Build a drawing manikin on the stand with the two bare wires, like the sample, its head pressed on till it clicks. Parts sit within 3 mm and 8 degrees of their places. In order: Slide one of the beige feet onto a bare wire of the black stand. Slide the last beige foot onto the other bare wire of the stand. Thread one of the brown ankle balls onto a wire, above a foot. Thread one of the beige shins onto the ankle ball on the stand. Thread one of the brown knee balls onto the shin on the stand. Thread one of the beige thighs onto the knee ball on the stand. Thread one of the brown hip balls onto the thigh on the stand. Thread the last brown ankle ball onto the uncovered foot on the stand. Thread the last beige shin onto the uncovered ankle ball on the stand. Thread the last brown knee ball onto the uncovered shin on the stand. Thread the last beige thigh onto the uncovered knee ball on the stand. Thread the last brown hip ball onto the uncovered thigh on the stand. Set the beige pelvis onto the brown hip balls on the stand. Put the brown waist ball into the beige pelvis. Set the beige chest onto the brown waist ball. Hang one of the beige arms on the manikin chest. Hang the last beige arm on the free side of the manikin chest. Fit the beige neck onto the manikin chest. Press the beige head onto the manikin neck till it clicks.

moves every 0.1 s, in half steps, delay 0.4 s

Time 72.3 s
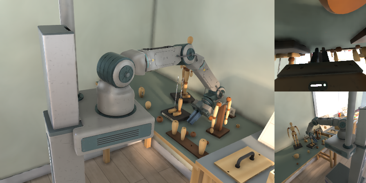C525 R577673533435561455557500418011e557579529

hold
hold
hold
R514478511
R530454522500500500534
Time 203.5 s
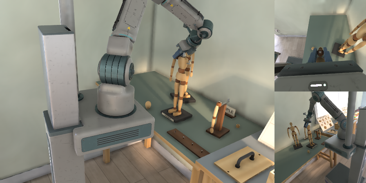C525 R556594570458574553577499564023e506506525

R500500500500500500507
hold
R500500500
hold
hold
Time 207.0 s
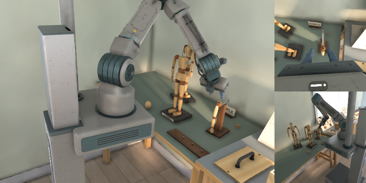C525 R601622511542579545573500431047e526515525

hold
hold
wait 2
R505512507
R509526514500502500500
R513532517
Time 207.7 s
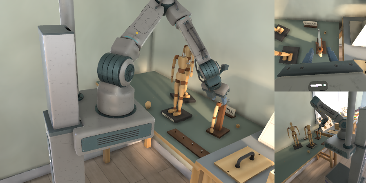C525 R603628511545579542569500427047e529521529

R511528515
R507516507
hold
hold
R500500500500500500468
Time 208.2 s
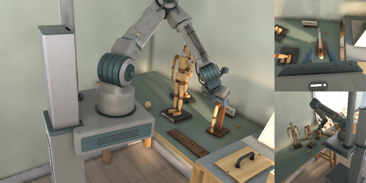C525 R606633514545579542568500427047e532526531

R500500500
hold
hold
hold
hold
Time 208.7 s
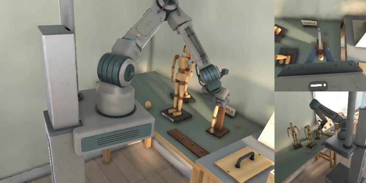C525 R606634514545579542568500427024e532527532

R500476500
R500454500
R496438501500498500500
R492436509500492500500
R484444521500480502500
R475456532500470502500
R473464535498464502500
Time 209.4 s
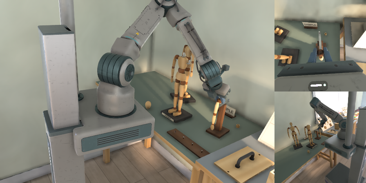C525 R606628515545579542568500427023e530523530

R472464537498462500500e480480488
R470464537498462500500e480482490
R468464536500464502500e482482488
R470464537500464502500
R471466535498464502500
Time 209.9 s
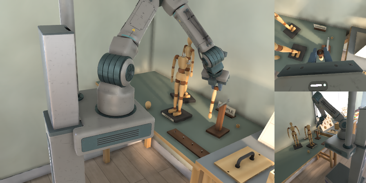C525 R601615521534580550583499445023e522512524

R470464537498464502500
R468464536498464502500
R471464535498462500500
R471466533498462500500e489492496
R471466535500464500500e488494498
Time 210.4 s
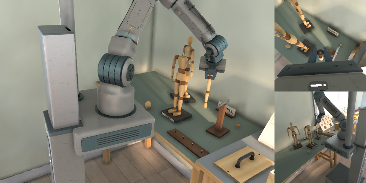C525 R593606531515581557597500475023e517507521

R469464535500464500500e488494498
R469464533498464500500
R471464533498464500500
R471466533498464502500
R471466531498464500500
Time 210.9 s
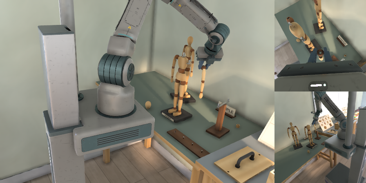C525 R585596541495582557600499509023e513504519

R471466531498464500500
R471470531500466500500
R479492524500474500500e502508513
R487514514500482500500
R495516507
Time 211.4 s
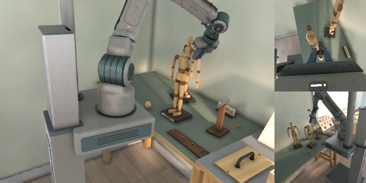C525 R577587549478583551591500541023e511502518

R498506502500498500500
hold
hold
hold
hold
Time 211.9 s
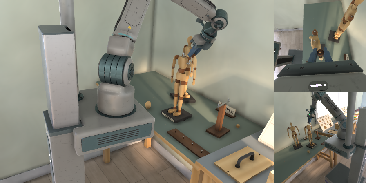C525 R573587554469583546583500556023e511503520

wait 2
R496502497
R493504495
R491504492
R493504493
R493504493
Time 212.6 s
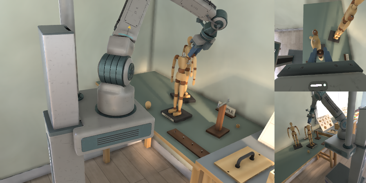C525 R573587554469583546583500556023e511503520

R491504494
R491506494
R493506495
R495508495
R496510497
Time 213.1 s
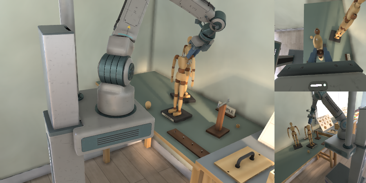C525 R571588552469583546583500556023e510502519

R500512500
R502512500
R500512498
R498510498
R500510500
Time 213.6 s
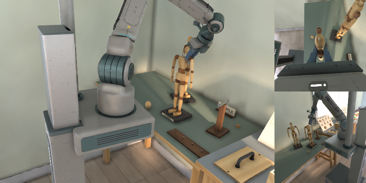C525 R569590551469583546583500556023e509502518

R500510500e502508511
R500510500
hold
hold
hold
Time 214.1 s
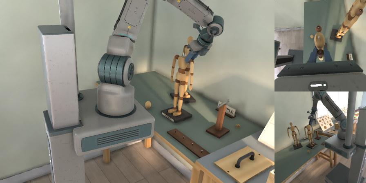C525 R569593551469583546583500556023e510503519

R500500500500500500510
R500500500500500500507
hold
hold
hold
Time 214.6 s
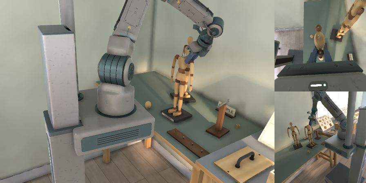C525 R569594551469583546583500556026e510504521

hold
R511480484
R525460468498500500510
R549452457495500497500
R572460457489500492500e531512500
R592488467482502488500e543534521
R604516480476504485500e554550535
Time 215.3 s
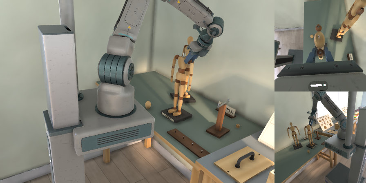C525 R570593550469583546583500556030e510503520

R613528486475504483500e562560539
R615530486473504482500e562564535
R613530486473504482500e564568527
R611530487473504482500e565570519
R611536487475504483500e567574513
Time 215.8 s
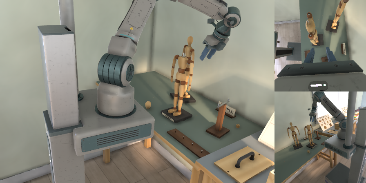C525 R590587541476590536583500555040e520508521

R607542487477504483500e570578506
R600556489482504486500e570580498
R589570491487504491500e567584489
R573584494493504495500
R556596497500504498500
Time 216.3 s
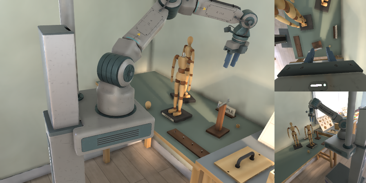C525 R619595537491599513585501552040e537527528

R537602499508504502500
R524608503513504505500
R511610504515504507500e534562484
R501610506518504510500e530562484
R497610505520502510500e529562479
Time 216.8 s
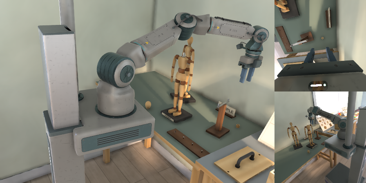C525 R642617534497600503587501549040e557551523

R497610504520502510500
R497608504518504510500
R499604504517504507500
R499586504513502505500
R500564502507500504500
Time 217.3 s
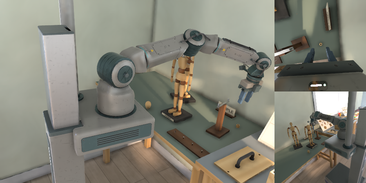C525 R643643535490598517588501547040e564564519

R500532502504500501500
hold
R500498500
hold
hold
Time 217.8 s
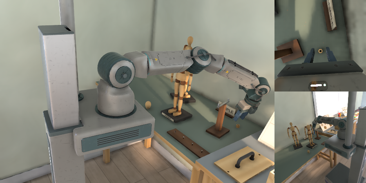C525 R643668536484594530589501545040e571582509

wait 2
R500516498
R498530498500502500500
R499534496
R500528498
R500518498
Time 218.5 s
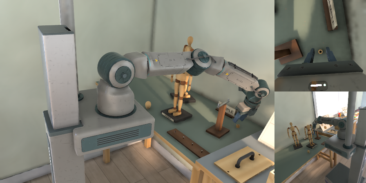C525 R643668536485594530589500545040e571581510

hold
hold
R500500502500500500495
hold
hold
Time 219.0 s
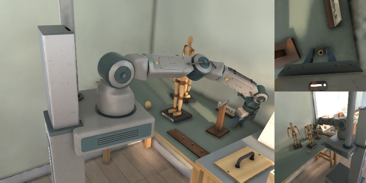C525 R643676536485594530590500544040e571587508

hold
R498500498500500500495
hold
R500498500500500500495
hold
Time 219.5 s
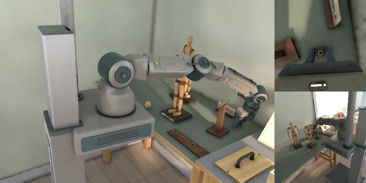C525 R643676536485594530590500544035e571587507

R500500500500500500495
hold
R500500500500500500495
hold
R500500500500500500495
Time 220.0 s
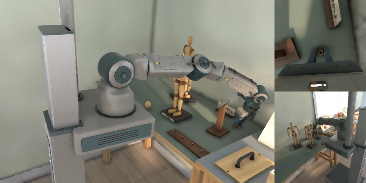C525 R643675536485594530590500544020e571586508

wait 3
R500472500
R500442500e494456519
R500412500500498500500
R498400500
R496390501500496500500
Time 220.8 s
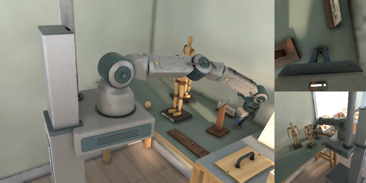C525 R643676536485594530590500544017e571587508

R491390502e482426519
R476394505500496502500e470426527
R461398511500496502500e461418533
R444406517500496500500e447410540
R433412519500496500500e436412542
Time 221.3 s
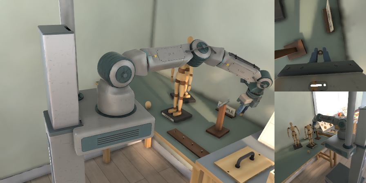C525 R643654536485594530589500545017e569570512

R424422524500496502500e431416537
R422428523498496502500e428420533
R418432524498496502500e423424527
R413434525500496500500e420426523
R411436527500496500500e419430516
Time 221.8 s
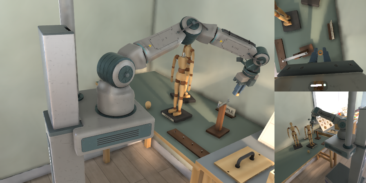C525 R631628539484594530588499548017e557547522

R413436527500496502500e419434508
R413436525500496502500e420438502
R413436525500496500500
R413436525500496500500
R413436525498496502500
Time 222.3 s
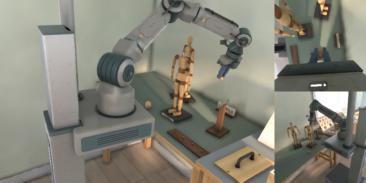C525 R609609546483594529586500551017e536526529

R413438525498496502500e420450480
R413436525500496500500e422454474
R413436525e425456467
R420442523500496502500
R439472518
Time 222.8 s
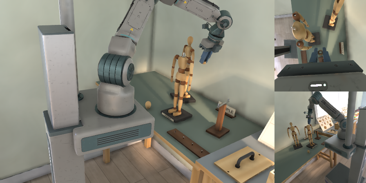C525 R586593553482594528584500554017e514510527

R460502515
R480512508
hold
R500500498
hold
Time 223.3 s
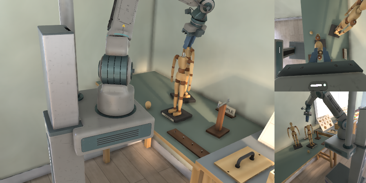C525 R565578559481594527583500556017e496499519

hold
hold
hold
hold
R500504500
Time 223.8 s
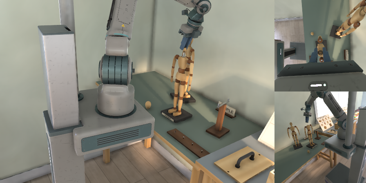C525 R563580560480594527582501557017e494499518

R502508500
R502512500
R502512500
R500512498
R500512498
R500512500
R500512500
R500512500e498506510
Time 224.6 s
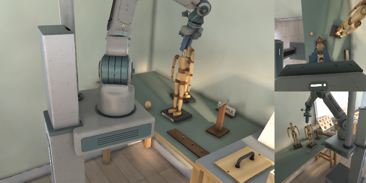C525 R563582560480594527583501556017e495499519

R500512500
R500510500
R500510498
R500510498
R500510500
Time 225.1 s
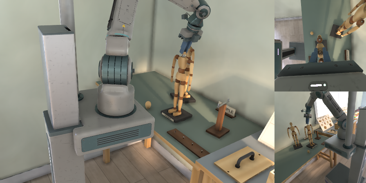C525 R563586560480594527583501556017e495501521

R500508500
R500504500
hold
hold
R500500500500500500510
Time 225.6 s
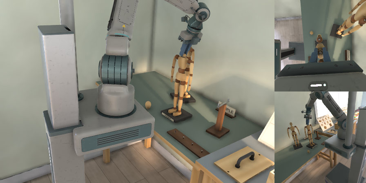C525 R563588560480594527582501557017e496501522

R500500500500500500506
hold
hold
hold
hold
hold
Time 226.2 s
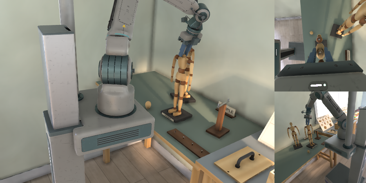C525 R563589560480594527582501557027e496501522

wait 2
R511478484
R517458467
R495452456504504501500e486470458
R459460461505506503534
R421484476505508503500
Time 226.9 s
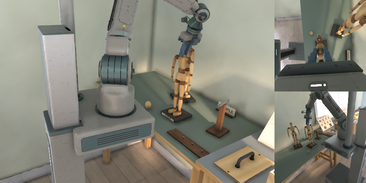C525 R563589560480594527582501557023e496501522

R402512491507512504500e446460422
R400540502509514506500e456472436
R410562511509514506500e473484460
R431580519509514506500e486500497
R447594522509514506500e495514534
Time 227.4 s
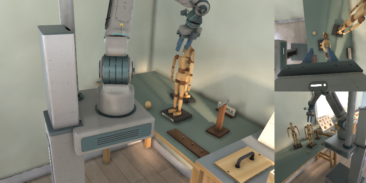C525 R557580552480593531585500553057e490493509

R460602525509512504500e504528564
R472604527509512504500e510540582
R480606527509512504500e516552595
R484608527510512502500e519564600
R486608530510512502500e519574600
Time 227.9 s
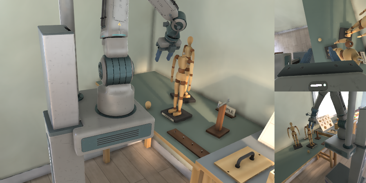C525 R535597555481589541591500542057e483490503

R484608529510512502500e517584597
R484608527510512502500e514594593
R484608527510512502500e511602588
R486606530510512502500e507606579
R487600532510510502500
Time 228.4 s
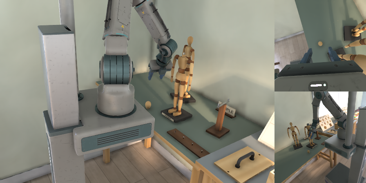C525 R529626562483585550595500532057e487505528

R490584529508508502500
R491562525
R495532513
hold
hold
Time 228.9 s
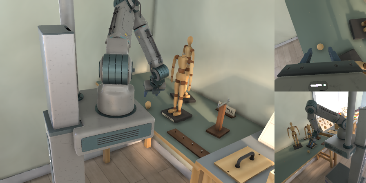C525 R525654570487580559598500521057e490531550

R500498500
hold
hold
hold
R498518510
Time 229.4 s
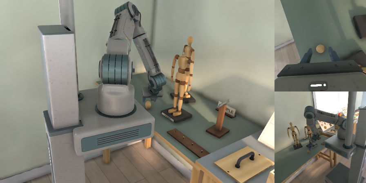C525 R524662573488579560598500520057e490540554

R495536517
R496544522
R496538518
R498524510
R499508504
hold
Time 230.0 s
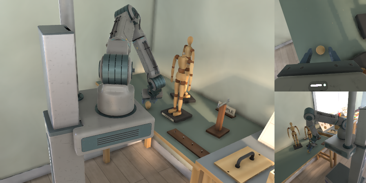C525 R524667575488579560598500520057e490543555

R500498500500500500468
hold
hold
hold
hold
